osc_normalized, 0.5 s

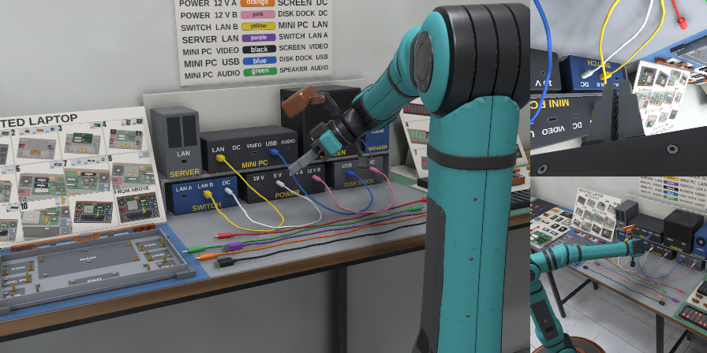R 635 -82 131, 50 62 -61, -78 63 -1, 3. Camera -426 499 415, 88 -42 -24, -44 -90 -4

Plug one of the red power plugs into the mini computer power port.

[-0.058, 0.723, -0.114, -0.029, 0.025, 0.510, 0.88]
